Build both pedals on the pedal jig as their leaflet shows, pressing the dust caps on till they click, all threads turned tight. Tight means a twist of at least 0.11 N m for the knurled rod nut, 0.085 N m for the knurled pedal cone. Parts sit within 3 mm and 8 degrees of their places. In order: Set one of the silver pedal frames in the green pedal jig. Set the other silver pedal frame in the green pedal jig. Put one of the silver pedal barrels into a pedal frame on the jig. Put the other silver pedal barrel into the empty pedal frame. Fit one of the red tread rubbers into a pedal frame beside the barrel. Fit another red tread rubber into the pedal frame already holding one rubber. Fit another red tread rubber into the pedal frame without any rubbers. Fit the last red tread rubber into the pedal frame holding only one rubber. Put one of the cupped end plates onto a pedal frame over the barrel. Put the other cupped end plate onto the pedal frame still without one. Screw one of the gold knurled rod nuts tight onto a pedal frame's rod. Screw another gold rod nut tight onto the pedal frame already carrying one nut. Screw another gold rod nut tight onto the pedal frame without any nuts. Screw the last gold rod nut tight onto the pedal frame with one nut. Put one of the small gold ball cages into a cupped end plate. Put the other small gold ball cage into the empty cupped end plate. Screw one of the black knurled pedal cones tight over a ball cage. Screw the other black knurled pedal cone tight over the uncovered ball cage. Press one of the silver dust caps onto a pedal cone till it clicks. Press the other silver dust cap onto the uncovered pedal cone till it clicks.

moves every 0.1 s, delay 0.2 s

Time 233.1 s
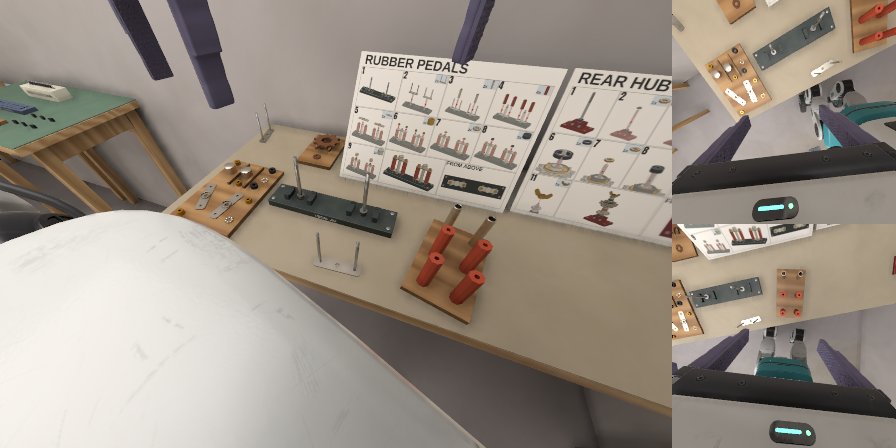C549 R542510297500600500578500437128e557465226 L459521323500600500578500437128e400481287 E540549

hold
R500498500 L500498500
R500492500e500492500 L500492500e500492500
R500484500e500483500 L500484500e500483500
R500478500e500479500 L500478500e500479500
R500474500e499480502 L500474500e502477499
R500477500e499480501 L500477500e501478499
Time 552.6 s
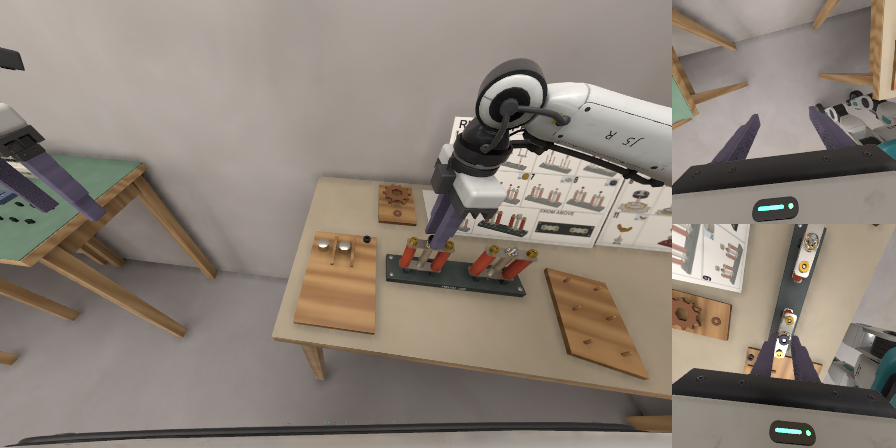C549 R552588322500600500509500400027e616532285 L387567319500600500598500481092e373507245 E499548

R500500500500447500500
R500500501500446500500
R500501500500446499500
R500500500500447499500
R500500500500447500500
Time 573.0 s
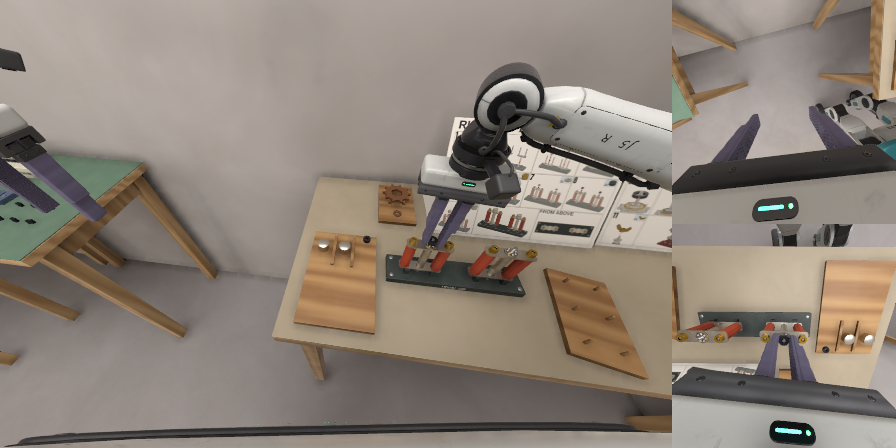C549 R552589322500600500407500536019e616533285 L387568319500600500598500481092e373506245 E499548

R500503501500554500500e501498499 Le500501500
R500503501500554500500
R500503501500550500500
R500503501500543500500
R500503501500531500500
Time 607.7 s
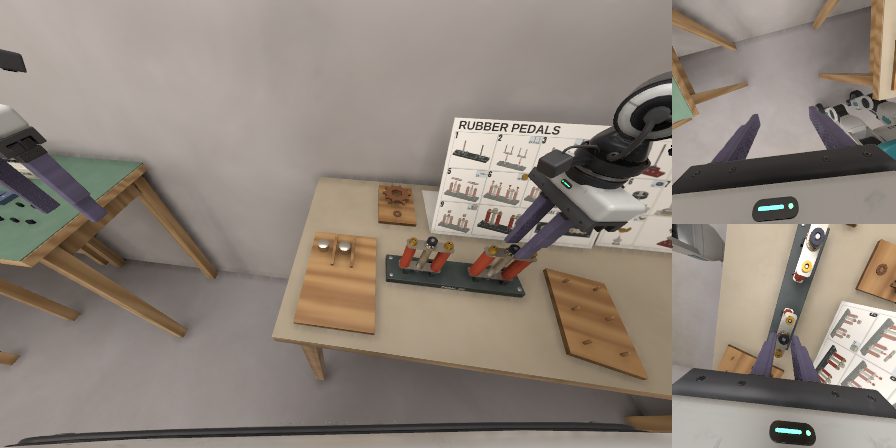C549 R592589317500600500487500599027e636532257 L387568319500600500598500481092e373507245 E499548

R501501500500446500500e500498499 Le500501500
R500501500500446500500
R500499500500447500500
R500500500500447500500
R500501500500446500500
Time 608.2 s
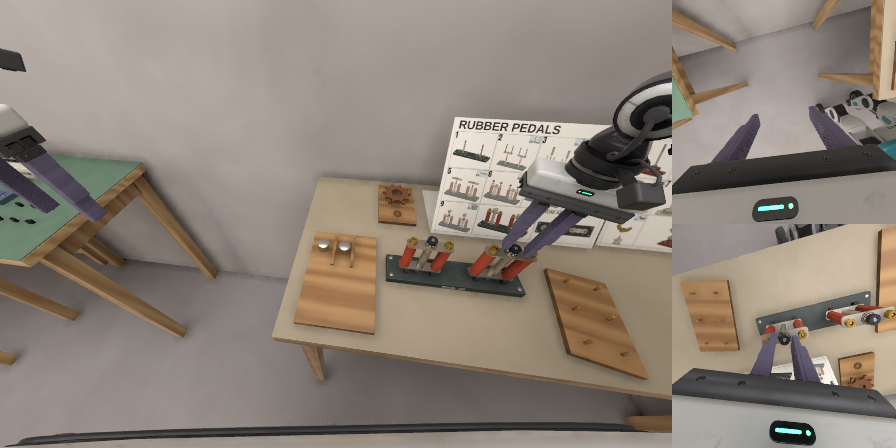C549 R592589317500600500408500539027e636532257 L387568319500600500598500481092e373507245 E499548

R500500500500446500500
R500500500500446500500e499499500
R500500500500446500500
R500500500500447500500
R500500500500447500500
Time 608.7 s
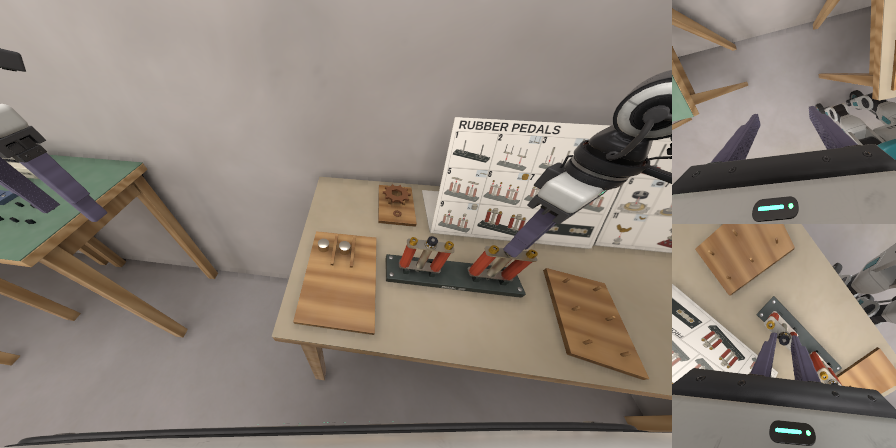C549 R592589317500600500419500441027e636533257 L387568319500600500598500481092e373507245 E499548

R500500500500446500500
R500500500500446500500e500497500 Le501500500
R500500500499446500500
R500500500500447500500
R500500500500447500500
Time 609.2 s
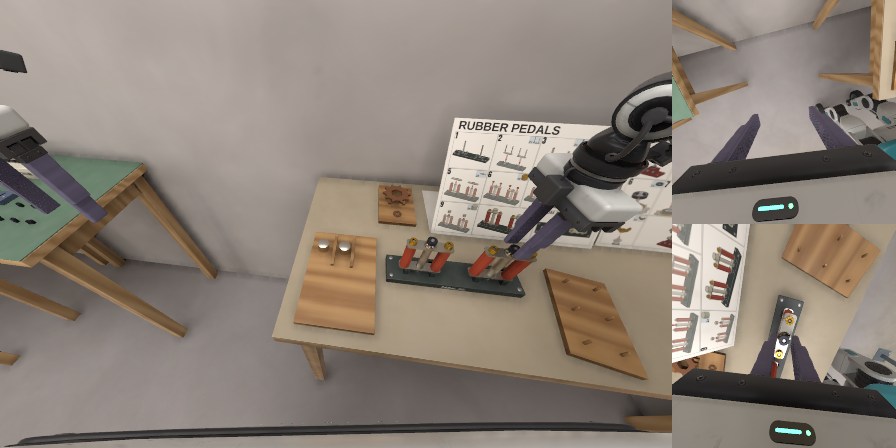C549 R592589317500600500510500400027e636532257 L387568319500600500598500481092e373506245 E499548

R501500500500446500500
R500500500500446500500
R500500500500447500500
R500500500500446500500e500499501
R500500500500447499500
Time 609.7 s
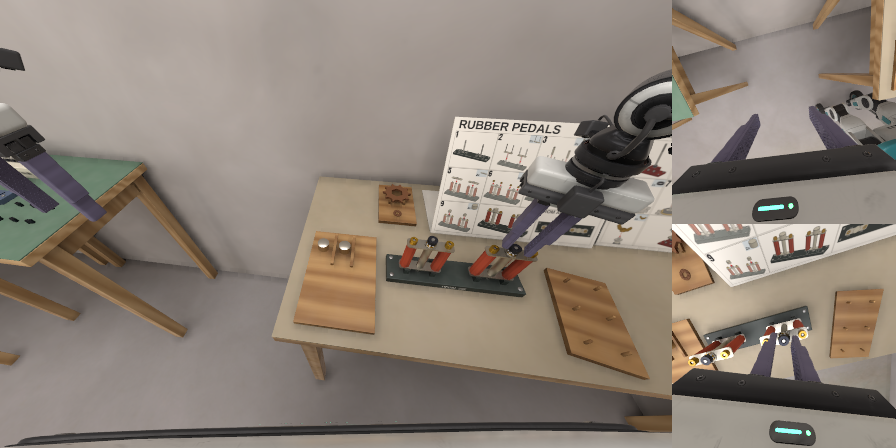C549 R592589317500600500590500457027e636533257 L387567319500600500598500481092e373506245 E499548

R500500500500453499500
R500500500500462500500
R500500500500478500500
hold
hold
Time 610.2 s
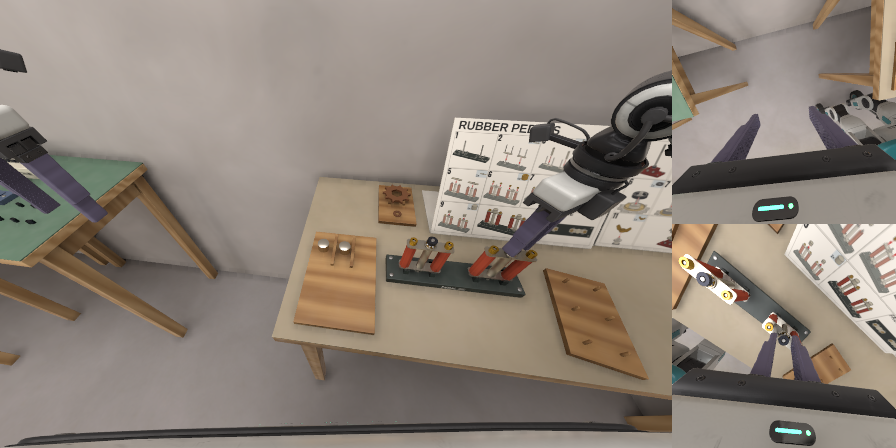C549 R592589317500600500589500546027e636533257 L387568319500600500598500481092e373506245 E499548

R500500500500500500473
hold
hold
hold
R501500500500501500500
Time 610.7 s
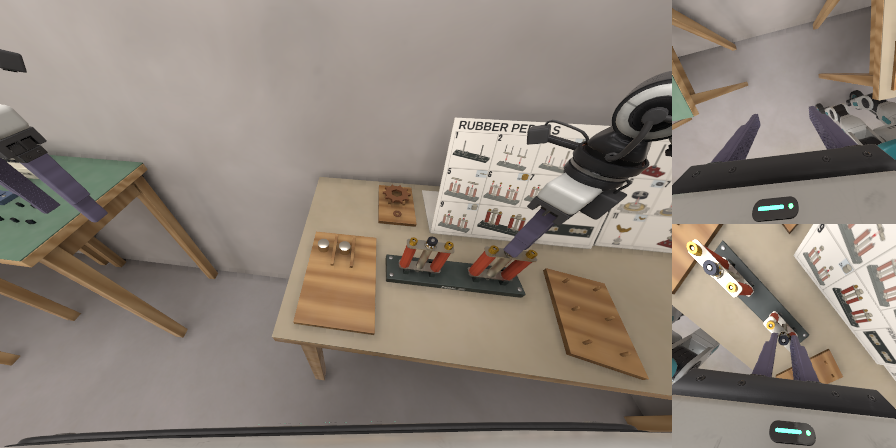C549 R592589317500600500585500552020e636533257 L387568319500600500598500481092e373506245 E499548

hold
R500500500500503500500
R500501500500516500500
R501501500500531500500
R501502500500543500500e500497500 Le500501500
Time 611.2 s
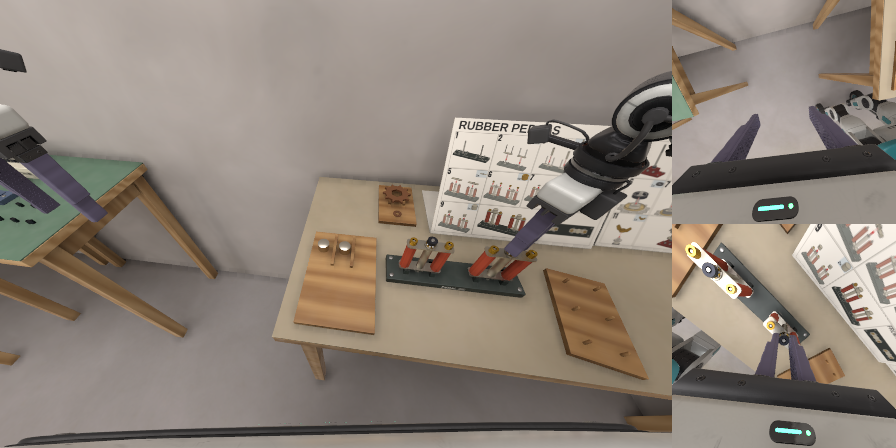C549 R592589317500600500588500547019e636533257 L387568319500600500598500481092e373506245 E499548

R501503500500551500500
R501503500500553500500
R501503500500553500500
R500503500500554500500
R500503500500554500500
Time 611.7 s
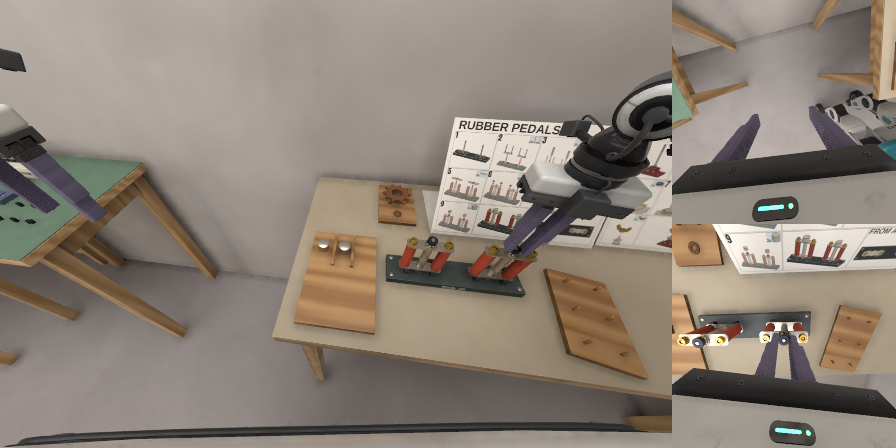C549 R592589317500600500592500461019e636533257 L387568319500600500598500481092e373506245 E499548

R500503500500554500500e500498500
R500503500500554500500
R500503500500553501500
R500503500500553501500
R500503500500554500500
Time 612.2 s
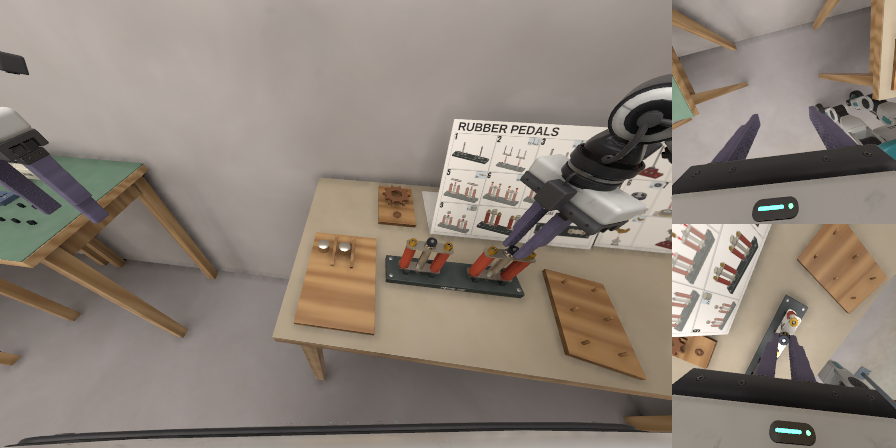C549 R592590317501600500513500401019e636533258 L387569319500600500598500481092e373507246 E499548

R500503500500554500500
R500503500500554500500e500498499 Le501500500
R500503500500554500500
R500503500500553500500
R500503500500553500500
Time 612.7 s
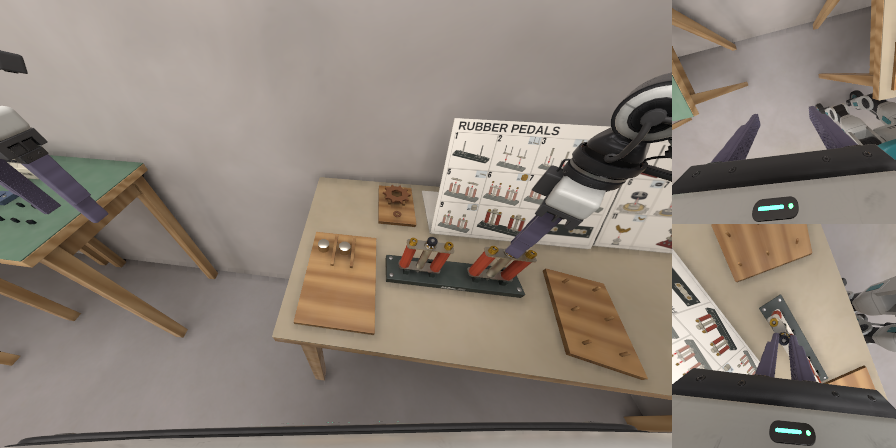C549 R592589317500600500421500439019e636533257 L387568319500600500598500481092e373506245 E499548

R500503500500554500500
R500503500500554500500
R500503501500554500500
R500503501500553500500e500497499 Le500501500
R501503500500553500500
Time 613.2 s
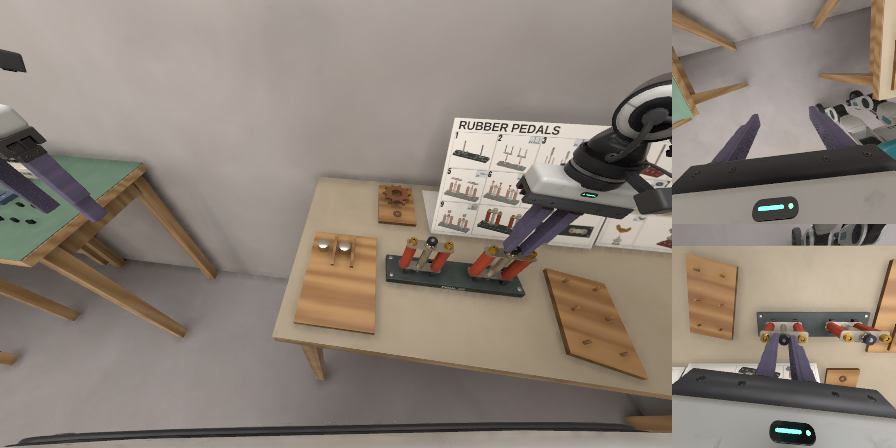C549 R592589317500600500407500537019e636533257 L387568319500600500598500481092e373506245 E499548

R501503500500554500500
R501503500500554500500
R501503500500554500500
R501503500500554500500
R501503500500552500500
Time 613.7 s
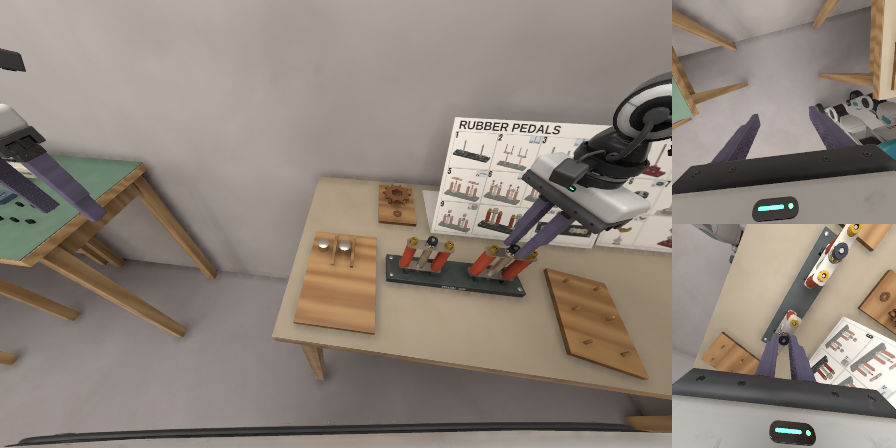C549 R592589317500600500484500599019e636532257 L387568319500600500598500481092e373506245 E499548

R501503500500547500500
R501503500500538500500e500497500 Le500500499
R501503500500522500500
hold
hold
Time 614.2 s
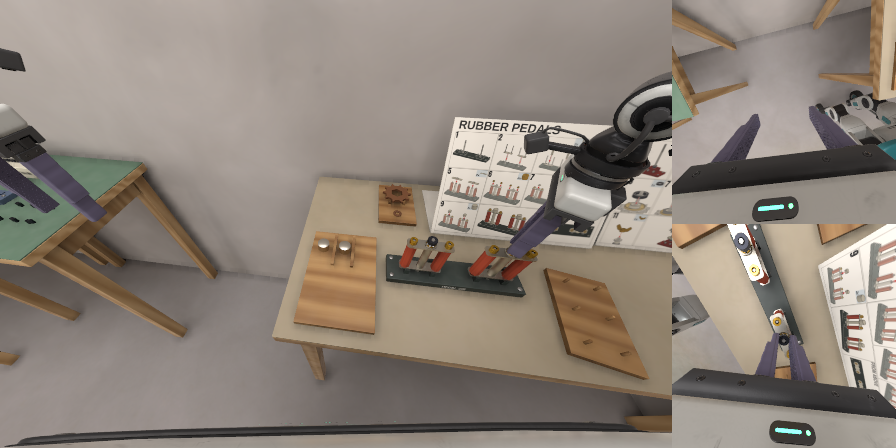C549 R592589317500600501563500577019e636532257 L387568319500600500598500481092e373506245 E499548

hold
R501501500500500499510
R501500500500500499508
hold
R500499500500497500500
R499499500500484500500
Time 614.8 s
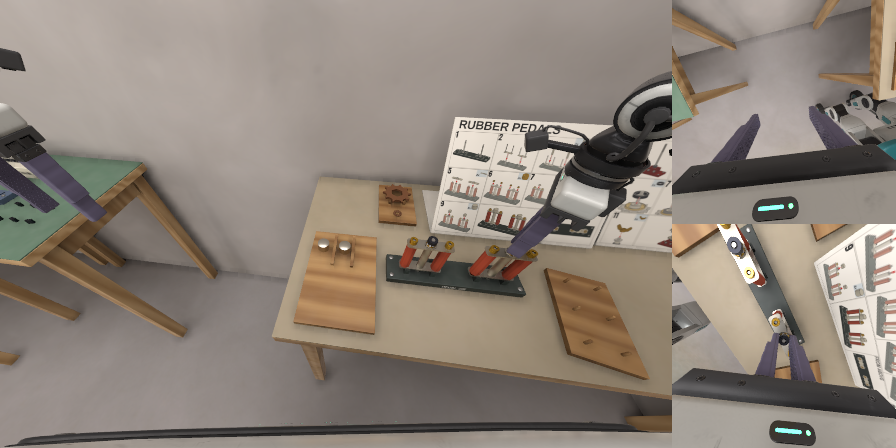C549 R592589317500600500566500575020e636532257 L387567319500600500598500481092e373506245 E499548

R499500501500469500500
R500501500500457500500
R500500500500451500500
R500500500500449500500
R500500500500448500500
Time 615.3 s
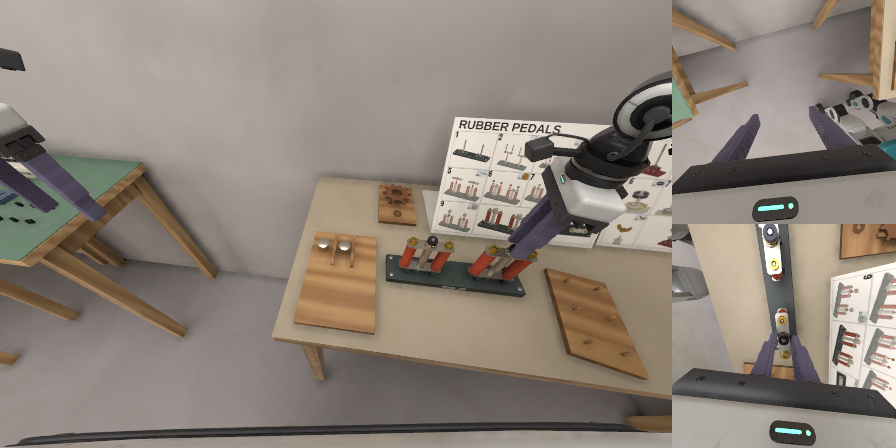C549 R592589317500600500529500596027e636532257 L387567319500600500598500481092e373506245 E499548

R500500500500448500500
R500500500500448500500e500498499
R500501500500448500500 Le499503500
R500501500500448500500e499499499
R500500501500448500500
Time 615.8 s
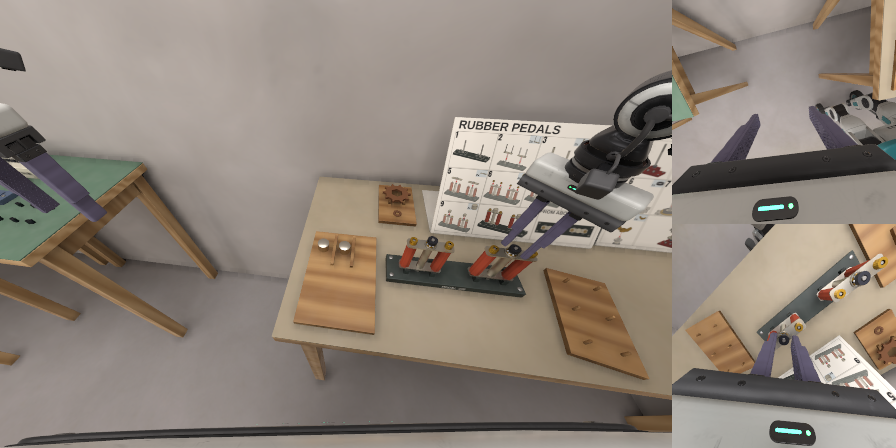C549 R592590317500600500428500569027e636533257 L387568319500600500598500481092e373507245 E499548

R500499501501448500500
R500501499500448500500
R500500500500448500500
R500500500500448500500
R500500500500450500500
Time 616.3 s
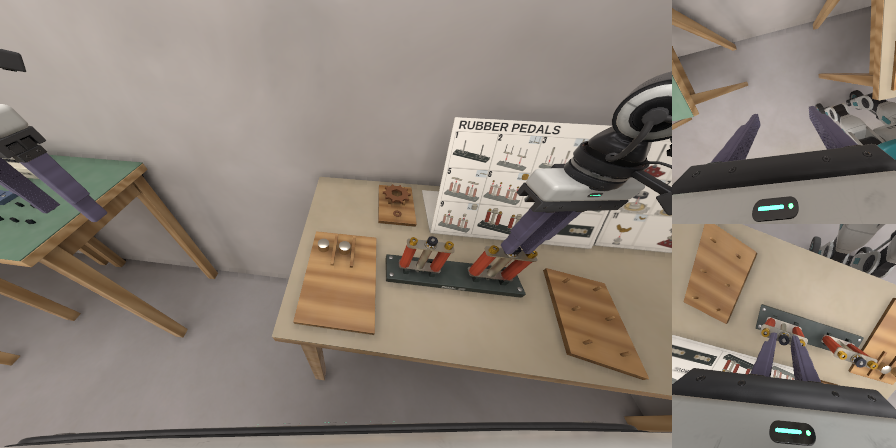C549 R592589317500600500401500486027e636533257 L387568319500600500598500481092e373507245 E499548

R500500500500455500500e500497500 Le500500499
R500500500500463500500
R500500500500479500500
hold
hold
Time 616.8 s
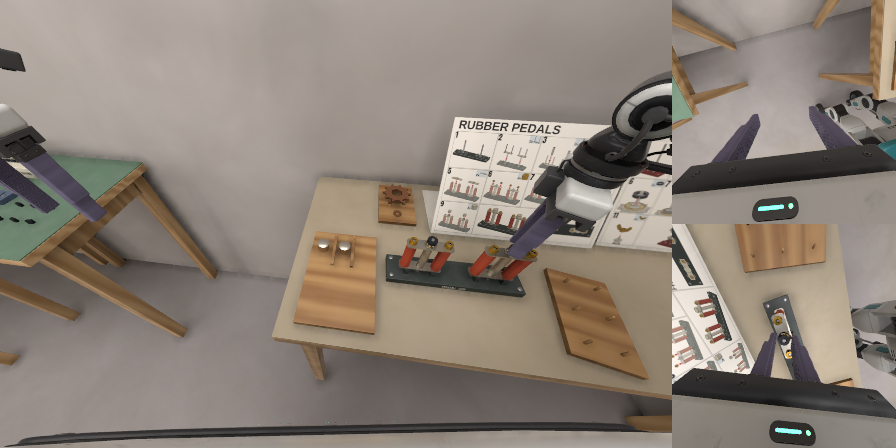C549 R592589317500600500451500413027e636532257 L387568319500600500598500481092e373506245 E499548

R500500500500500500473
hold
hold
hold
hold
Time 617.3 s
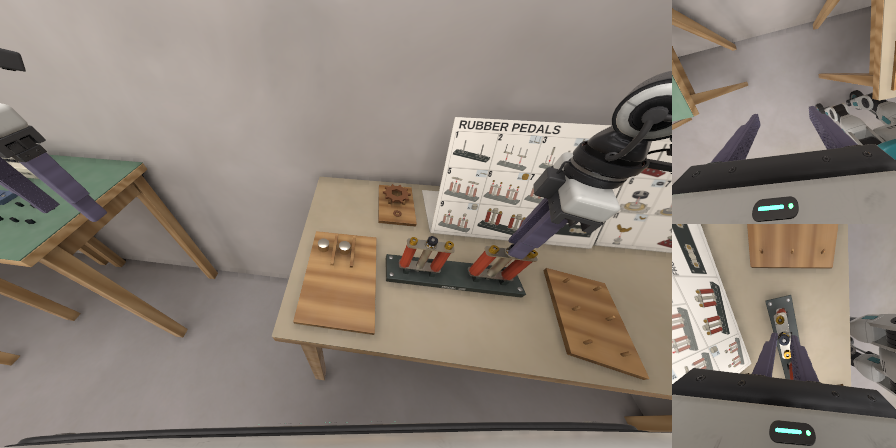C549 R592589317500600500453500411019e636532257 L387568319500600500598500481092e373506245 E499548

hold
R501500500500503500500
R501501500500516500500
R501502500500530500500
R501502500500542500500
R500503500500549500500
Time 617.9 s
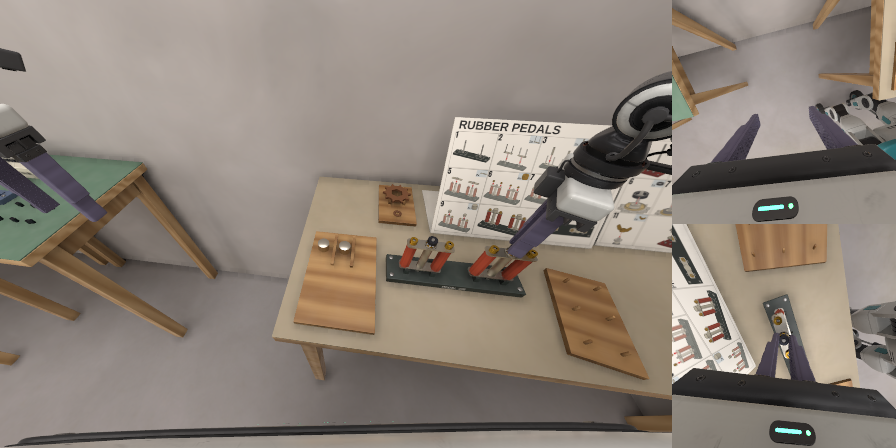C549 R592589317500600500439500421018e636532257 L387568319500600500598500481092e373506245 E499548

R500503500500552500500
R501503500500552500500
R501503500500552500500e500497499 Le500500500
R501503500500552500500
R500503500500552500500
